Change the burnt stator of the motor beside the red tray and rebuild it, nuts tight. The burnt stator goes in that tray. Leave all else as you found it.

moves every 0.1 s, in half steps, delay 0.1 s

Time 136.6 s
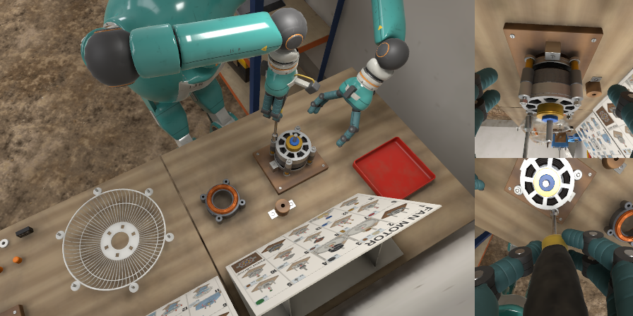C562 R520669372500600500454500411015t500483645i512515646m488516646e448604352 L557697381450582473548500412105t500561646i512440647m488439647e582637470

hold
R500502500
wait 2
R500500500
hold
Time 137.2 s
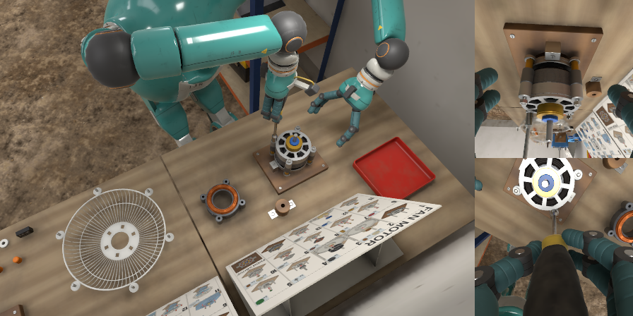C562 R520670372500600500454500411015t500483645i512515646m488516646e448604352 L557697381450582473548500412105t500561646i512440647m488439647e582637470

hold
R500500500500452500500
R498500500500402500500
R500500498500384500500e502528479
R500500498500382500500
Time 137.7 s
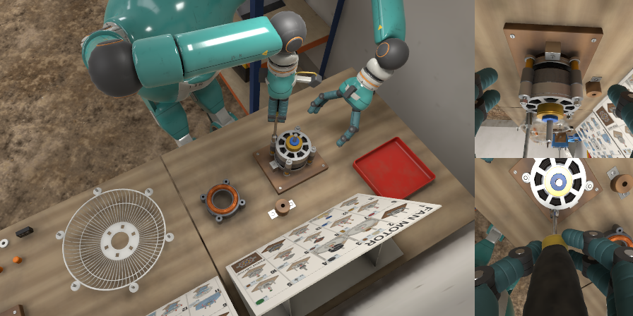C562 R520670372500600500499500400015t500483645i512515646m488516646e449607350 L557697381450582473548500412105t500561646i512440647m488439647e582637470

R500498500500382500500
R500498500500382500500e503522485
R500500498500382500500
R500500500500382500500
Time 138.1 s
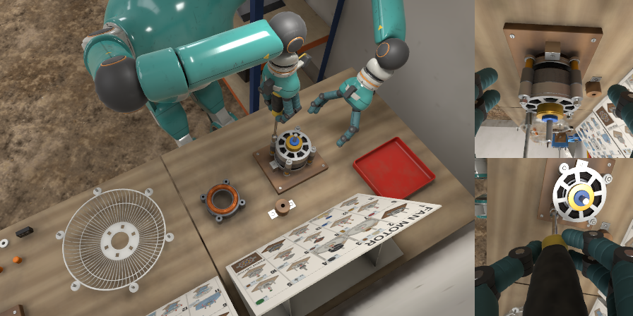C562 R520670372500600500583500444015t500483645i512515646m488516646e450614345 L557697381450582473548500412105t500561646i512440647m488439647e582637470

R500500500500380500500e508524488
R502500500500382500500
R502500500500382500500e506522491
R500500500500382500500
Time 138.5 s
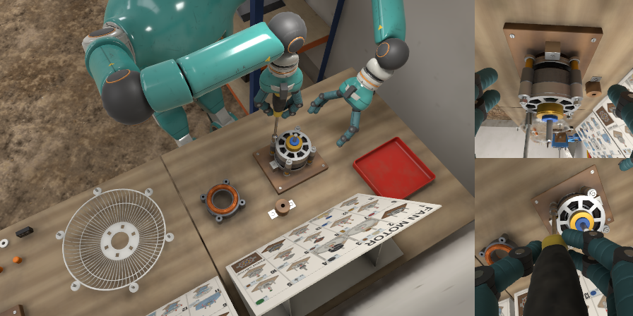C562 R520670372500600500598500518015t500483645i512515646m488516646e451618343 L557697381450582473548500412105t500561646i512440647m488439647e582636470

R500500502500382500500
R502500502500380500500e509520494
R502500502500382500500
R500500502500382500500
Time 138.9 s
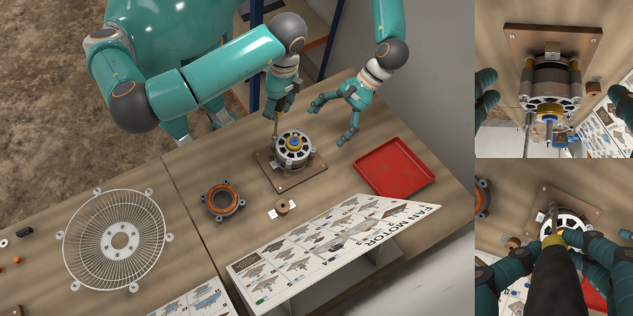C562 R520670372500600500548500588015t500483645i512515646m488516646e453623341 L557697381450582473548500412105t500561646i512440647m488439647e582637470

R500500500500382500500e505518495
R500500502500380500500
R500498502500382500500
R500498502500382500500e504512497
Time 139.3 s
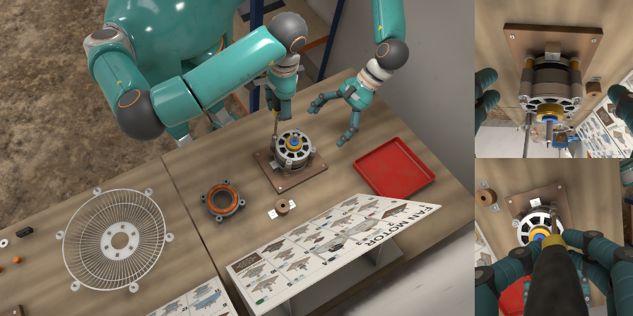C562 R520670372500600500453500588015t500483645i512515646m488516646e455629340 L557697381450582473548500412105t500561646i512440647m488439647e582637470

R498500502500382500500e498492502
R498500502500382500500
R498498500500382500500e504512497
R500498500500390500500
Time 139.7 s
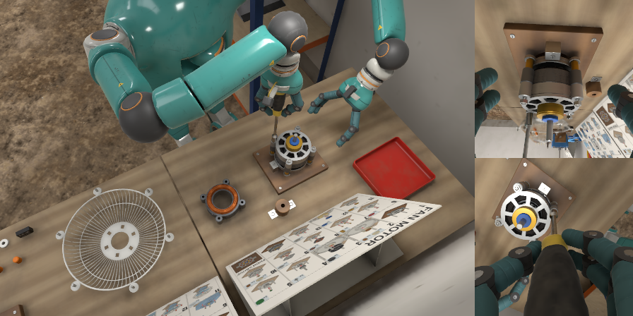C562 R520670372500600500405500530015t500483645i512515646m488516646e455629340 L557697381450582473548500412105t500561646i512440647m488439647e582637470

R500492500500430500500
R500484500500482500500
R500486500500546500500
R500494500500594500500e493476505
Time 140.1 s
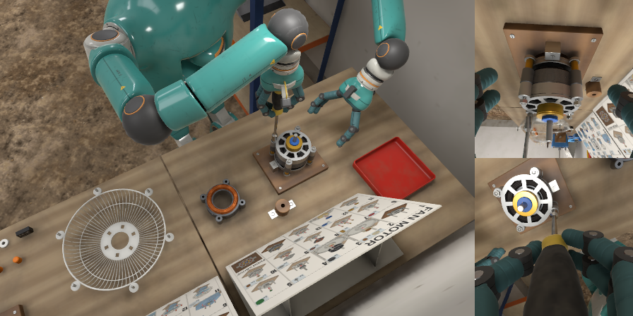C562 R520668372500600500400500495015t500483645i512515646m488516646e456631340 L557697381450582473548500412105t500561646i512440647m488439647e582637470

R500500500500616500500
R500500500500620500500
R502500498500620500500e493480505
R500498498500620500500
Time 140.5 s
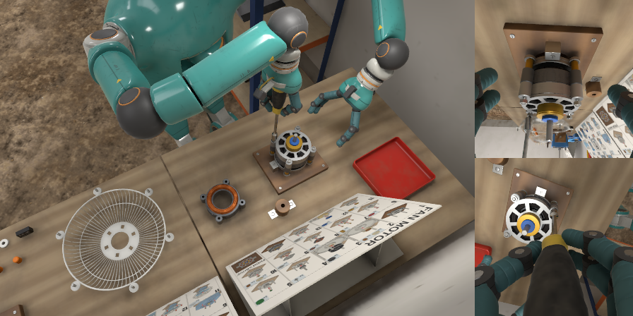C562 R520668372500600500430500572015t500483645i512515646m488516646e455627341 L557697381450582473548500412105t500561646i512440647m488439647e582637470

R500498500502620500500e491474508
R500500500502620500500
R500498498500620500500
R498498498500620500500e487476506
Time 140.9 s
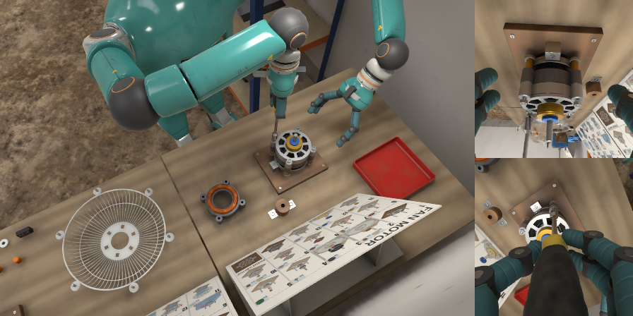C562 R520667372500600500524500597015t500483645i512515646m488516646e453621343 L557697381450582473548500412105t500561646i512440647m488439647e582637470

R498500500502620500500
R498498500502620500500e490474510
R500500500500618500500
R500498500500616500500
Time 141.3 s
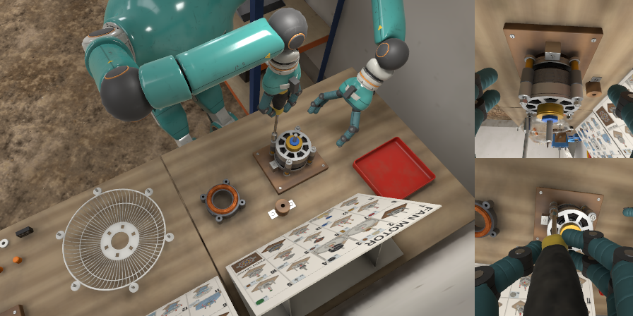C562 R520667372500600500585500552015t500483645i512515646m488516646e451617344 L557697381450582473548500412105t500561646i512440647m488439647e582637470

R498500500502618500500
R498500500502620500500
R498498500500620500500e495474515
R500498500500620500500
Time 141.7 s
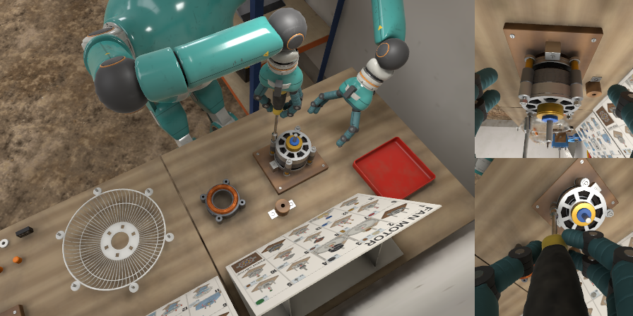C562 R520668372500600500594500467015t500483645i512515646m488516646e450613346 L557697381450582473548500412105t500561646i512440647m488439647e582637470

R500498502500620500500e493472518
R500500502502620500500
R500498502502620500500e494470521
R500500500500618500500
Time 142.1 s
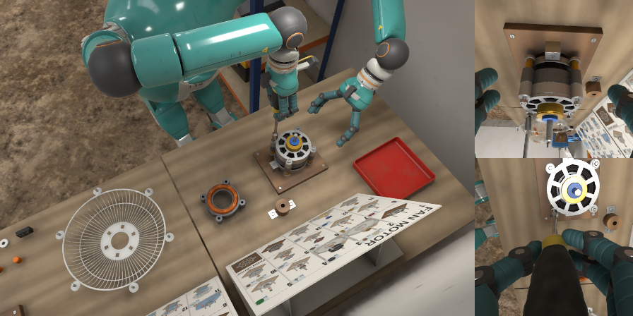C562 R520667372500600500534500406015t500483645i512515646m488516646e448607349 L557697381450582473548500412105t500561646i512440647m488439647e582637470

R500498502500602500500e499490508
R500500502500580500500e501508494
R500500498500558500500
R500500498500538500500
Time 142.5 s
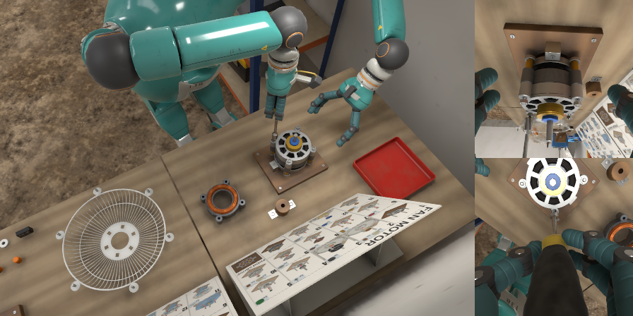C562 R520667372500600500466500406015t500483645i512515646m488516646e448605351 L557697381450582473548500412105t500561646i512440647m488439647e582637470

R500498500500518500500
hold
R500500500500500500500
hold
hold
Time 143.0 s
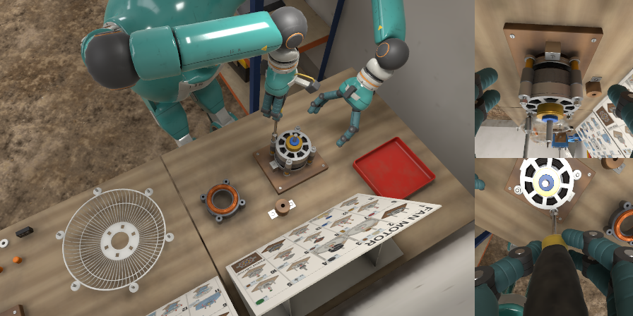C562 R520667372500600500454500411015t500483645i512515646m488516646e448604352 L557697381450582473548500412105t500561646i512440647m488439647e582637470

R500502500
R500506500
R500508500
R500508500
R500506500
